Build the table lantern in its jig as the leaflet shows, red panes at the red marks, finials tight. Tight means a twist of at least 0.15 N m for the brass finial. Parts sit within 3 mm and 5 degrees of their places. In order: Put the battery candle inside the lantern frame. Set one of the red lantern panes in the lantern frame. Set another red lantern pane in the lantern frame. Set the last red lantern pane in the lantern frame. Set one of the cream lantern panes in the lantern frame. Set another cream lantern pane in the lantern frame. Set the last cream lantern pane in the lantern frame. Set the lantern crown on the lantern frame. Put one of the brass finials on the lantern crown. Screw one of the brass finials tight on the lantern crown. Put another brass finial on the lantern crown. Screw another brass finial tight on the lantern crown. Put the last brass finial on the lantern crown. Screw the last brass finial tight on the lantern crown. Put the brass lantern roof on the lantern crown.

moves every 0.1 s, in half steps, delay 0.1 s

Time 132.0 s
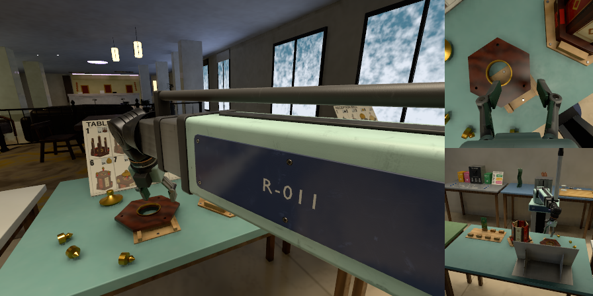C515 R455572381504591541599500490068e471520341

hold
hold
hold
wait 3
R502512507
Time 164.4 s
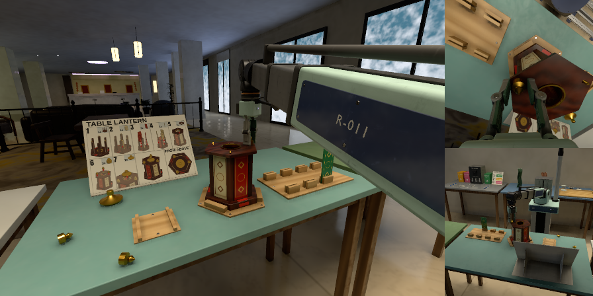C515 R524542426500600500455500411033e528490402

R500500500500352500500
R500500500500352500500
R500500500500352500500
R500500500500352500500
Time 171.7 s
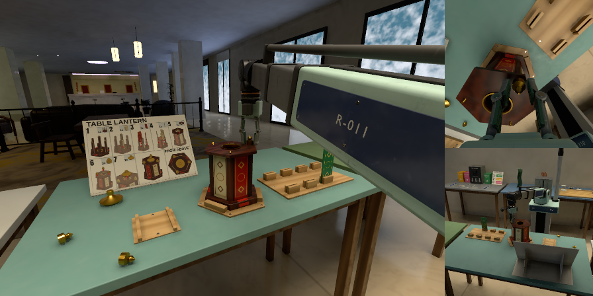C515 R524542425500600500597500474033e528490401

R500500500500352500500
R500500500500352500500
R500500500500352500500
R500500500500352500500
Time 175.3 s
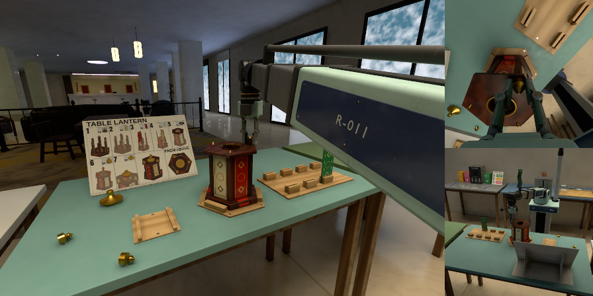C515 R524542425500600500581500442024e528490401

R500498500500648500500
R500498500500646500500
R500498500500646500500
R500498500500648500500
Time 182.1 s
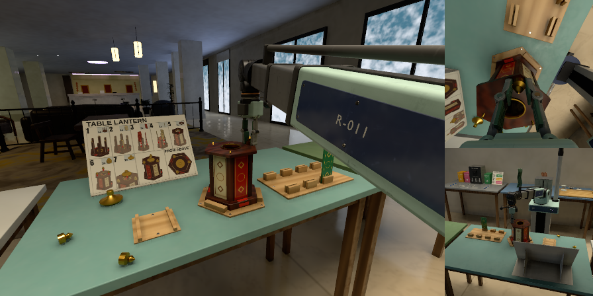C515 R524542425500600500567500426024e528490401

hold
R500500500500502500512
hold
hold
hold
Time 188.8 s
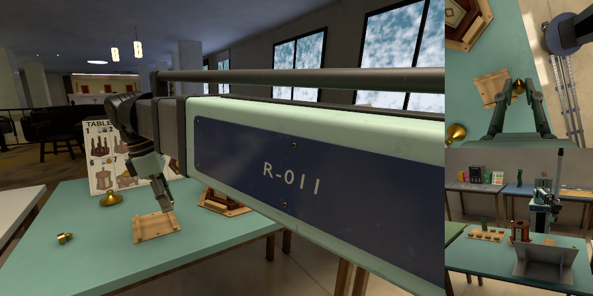C515 R468563362528596506520500402024e470511341

R554448551513478457500
R554450551516478457500
R554450551516478457500
R554450551517478458500
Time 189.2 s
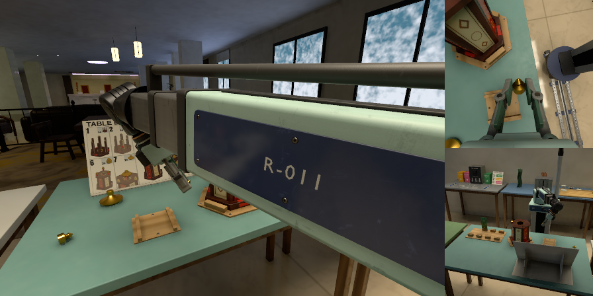C515 R477555370549586517532500405024e467508344

R554450551517476458500
R554452551519476459500
R554452551520476460500
R554454554523478460500
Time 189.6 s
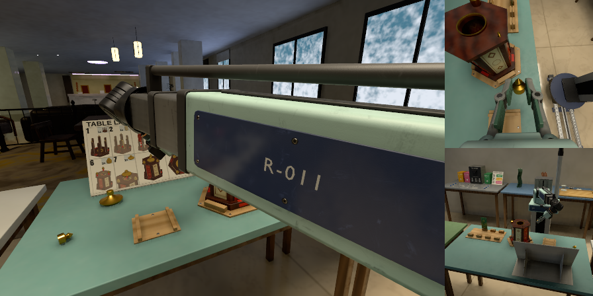C515 R485547379564570531544500410024e467509344

R554454554525478461500
R556456555525478461500
R556462555525478464500
R554468554524478465500
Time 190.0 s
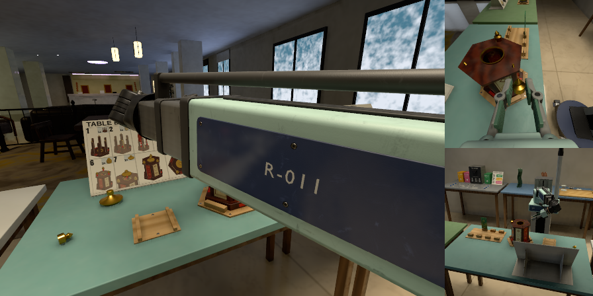C515 R495539388572550548555500417024e471512343

R545484547523480470500
R536498535518484476500
R521514521
R510520510506494495500
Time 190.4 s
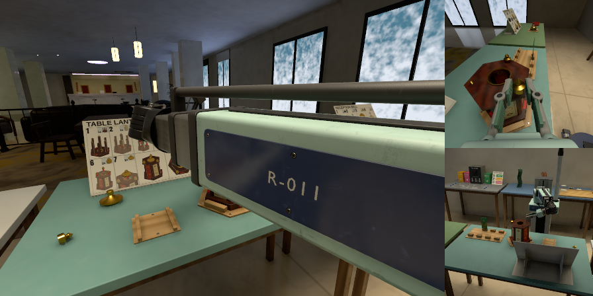C515 R503536396573530561564500423024e478519343

R504518505
R502510501
R500504500500500500500
hold
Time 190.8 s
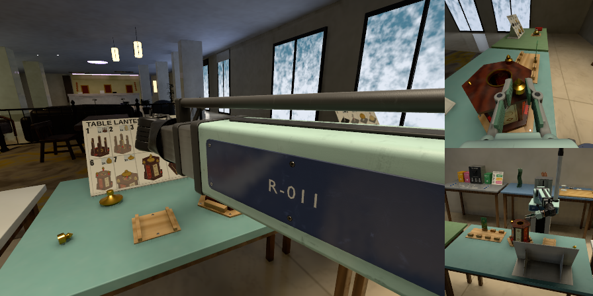C515 R504538397572526564566500425024e480523343

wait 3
R501502498
R501506498
R501508498
R500510500
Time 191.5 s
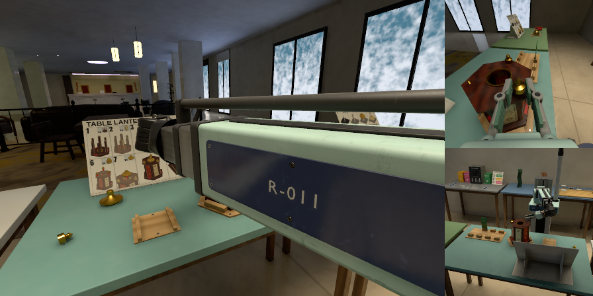C515 R504539397573526564566500425024e480523342

R500510500
R500510500
R500510500
R500510500
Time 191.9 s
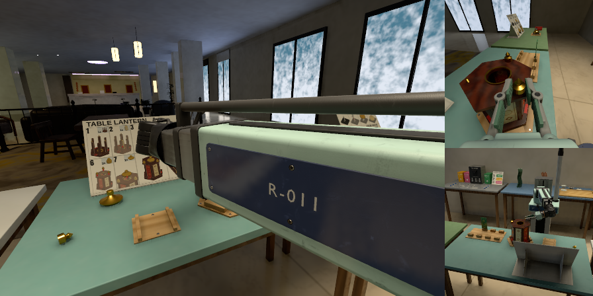C515 R504540397573526564566500425024e480524342

R500508500
R500500500
hold
hold
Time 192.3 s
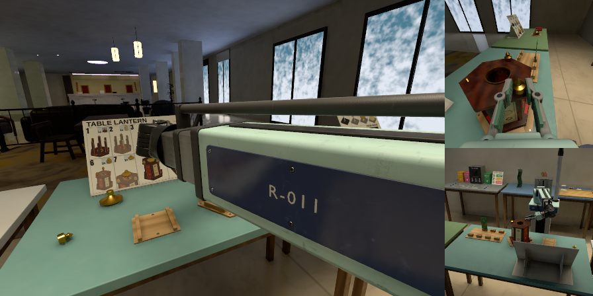C515 R504541397573525564566500425024e480525342

hold
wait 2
R500500500500500500512
hold
R500498500
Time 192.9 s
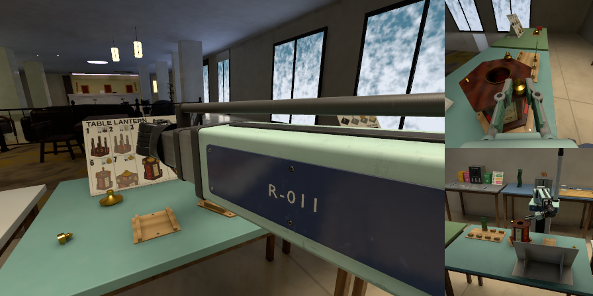C515 R504541397573526564566500425026e480525342

hold
hold
R500500500494500508500
R500500500485500516500
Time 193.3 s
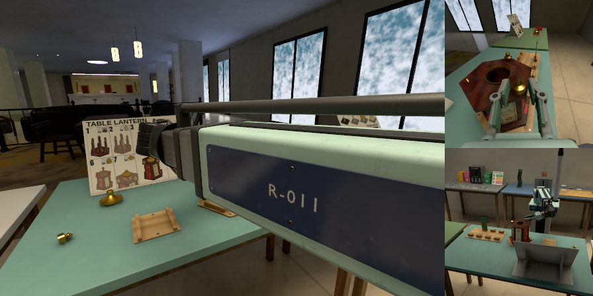C515 R504541397573526564566500425036e480525342

R502500501478500526500
R503500502471500531500
R503500502469500534500
R503500502468500536500
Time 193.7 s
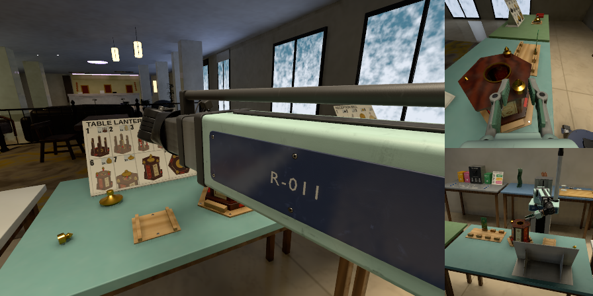C515 R504541397569541560566500425036e482518344

R502500501468500538500
R502498501468500538500
R502498501468500538500
R502498501466500537500
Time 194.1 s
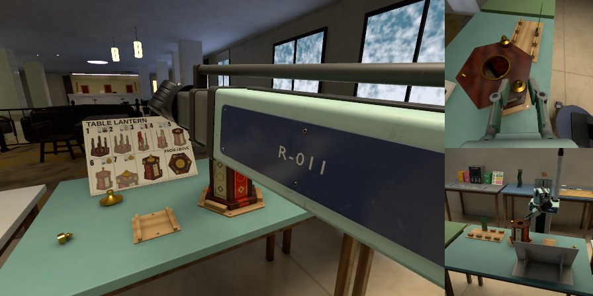C515 R505541397558565550566500425036e487507349

R500500503466500537500
R503502502466500537500
R503502502468500538500
R503502502468500536500
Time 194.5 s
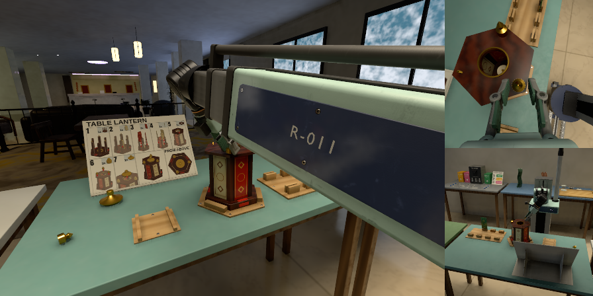C515 R505541398542584536566500425036e494498356

R502502501468500536500
R500504503466500537500
R502504501468500538500
R503502502468500538500
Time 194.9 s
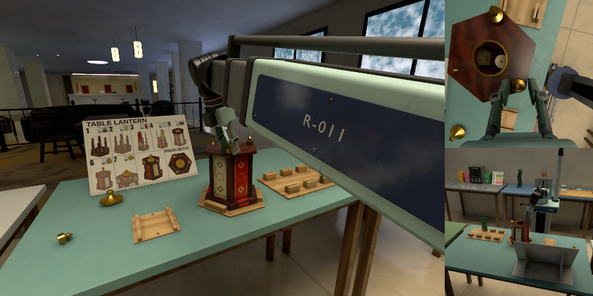C515 R505541398523595519566499425036e503493365

R503502502473500532500
R502502501476494525497
R500502500483458515500
R500500500490414507500
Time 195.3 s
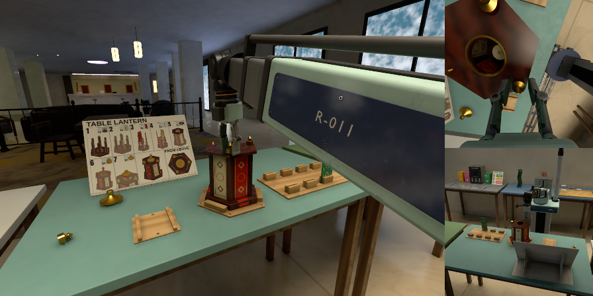C515 R506542398504600503566500425036e512491374

R500500500496380502500
R500500500500364500500
R500500500500358500500
R500500500500354500500
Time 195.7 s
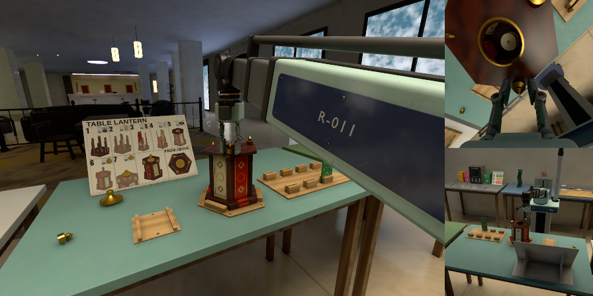C515 R506542398500600500596500472033e514491375

R500500500500354500500
R500500500500354500500
R500500500500356500500
R500500500500356500500
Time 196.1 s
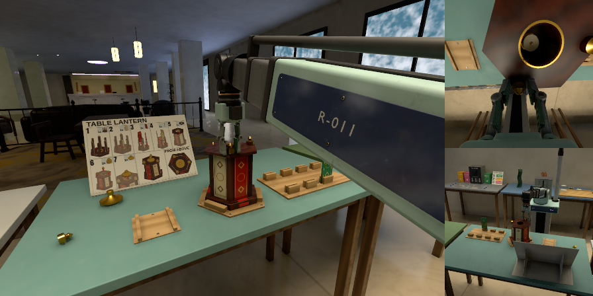C515 R506542398500600500586500552033e514491375

R500500500500354500500
R500500500500354500500
R500500500500354500500
R500500500500356500500
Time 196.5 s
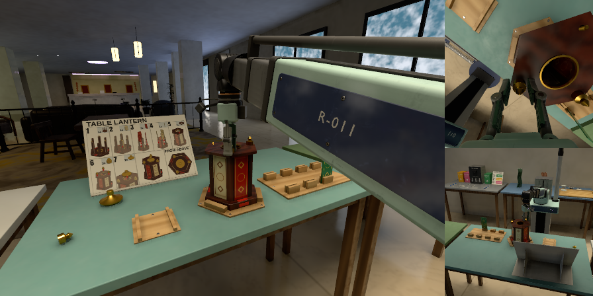C515 R506542398500600500520500598033e514491375

R500500500500356500500
R500500500500356500500
R500500500500354500500
R500500500500354500500
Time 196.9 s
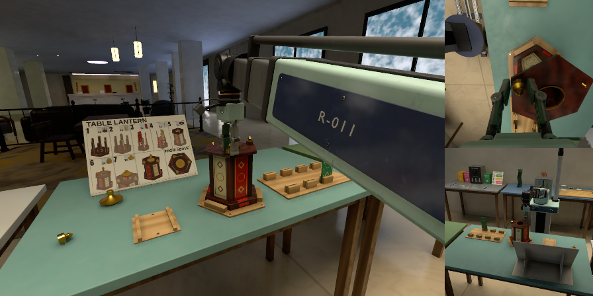C515 R506542398500600500442500582033e514491375

R500500500500354500500
R500500500500360500500
R500500500500396500500
R500500500500440500500
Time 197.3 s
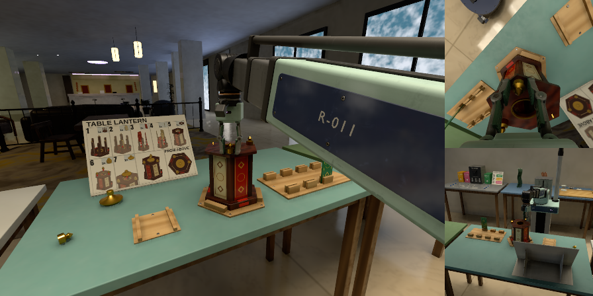C515 R506542398500600500401500513033e514491375

hold
hold
hold
hold
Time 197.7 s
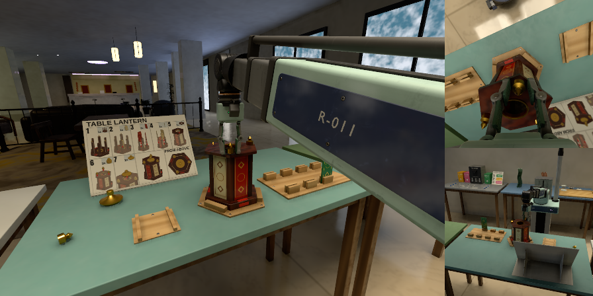C515 R506542398500600500401500487033e514491375

R500500500500548500485
R500500500500594500500
R500500500500630500500
R500500500502642501500
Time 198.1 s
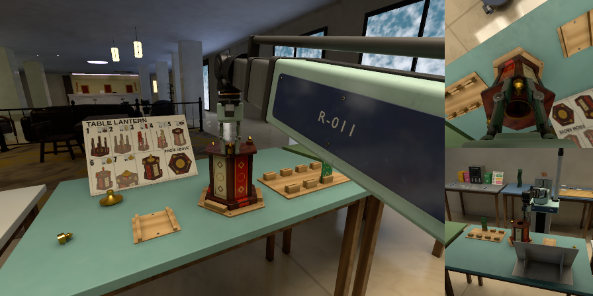C515 R506542398500600500400500508024e514491375

R500500500502646501500
R500500500500646500493
R500500500500648500500
R502500501500648500504
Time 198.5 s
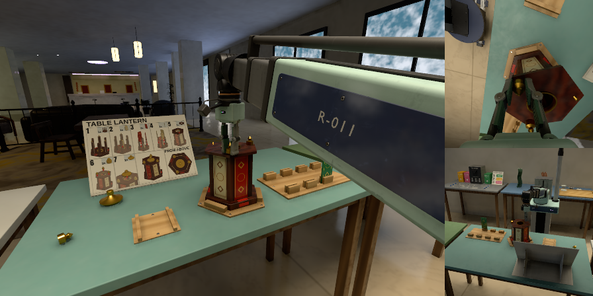C515 R506542398500600500437500577024e514491375

R503500500500648500500
R501498498500648500500
R501498498500648500500
R501498498500648500500
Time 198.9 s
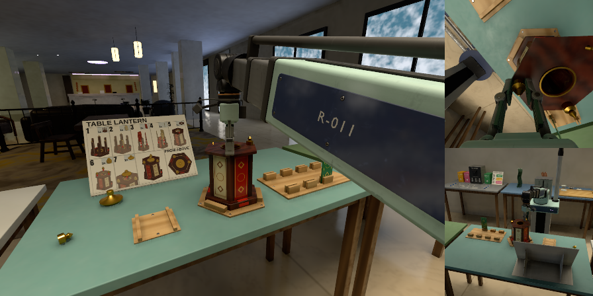C515 R505542398500600500515500599024e514491375

R501498498500646500500
R502498497500646500500
R502498497500648500500
R502498497500648500500
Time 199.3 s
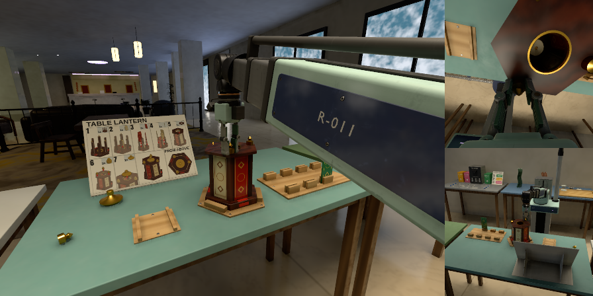C515 R506542399500600500583500555024e514491375

R501498496500648500500
R500498497500648500500
R500498497500648500500
R500498497500648500500
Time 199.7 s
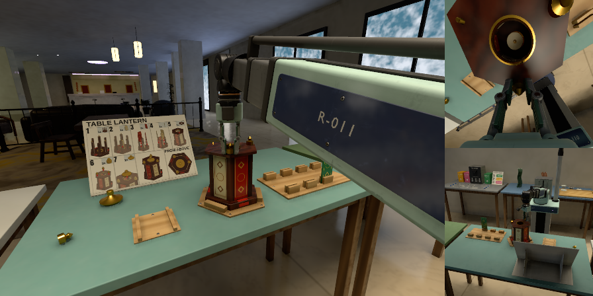C515 R506542399500600500597500475024e514491376

R500498497500648500500
R500498497500648500500
R500498497500646500500
R498498499500646500500
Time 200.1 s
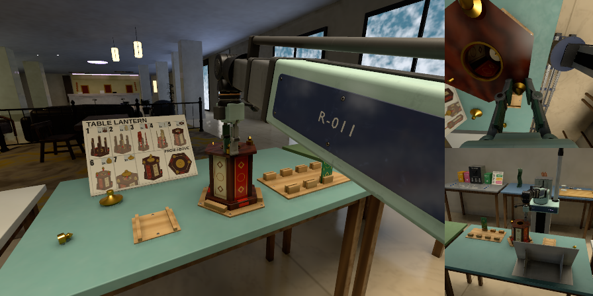C515 R506542399500600500546500411024e514491376

R498498499500646500500
R498498499500648500500
R498498499500648500500
R498498499500640500500
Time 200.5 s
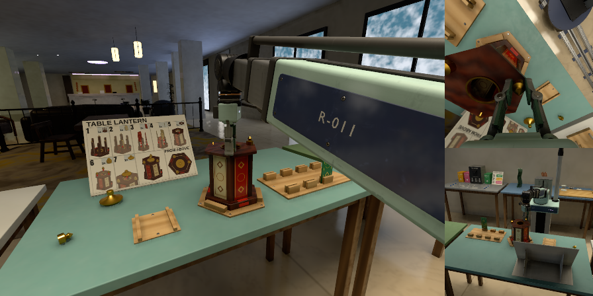C515 R506542398500600500465500406024e514491376

R498498499500602500500
hold
hold
hold
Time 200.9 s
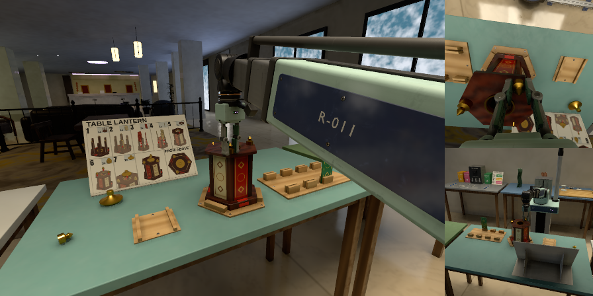C515 R506542398500600500417500445024e514491375

hold
hold
R500498500500454500510
R500498500500408500500
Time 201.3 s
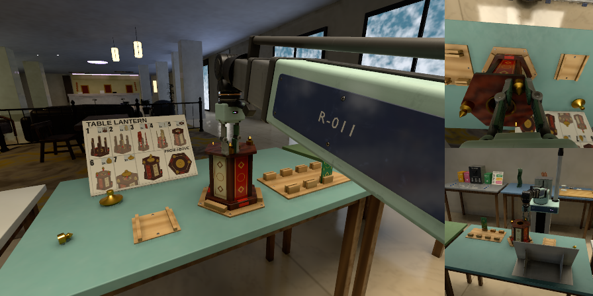C515 R506542398500600500416500446024e514491375

R500498500500372500500
R498498499500358500500
R498498499500354500500
R498498499500352500500
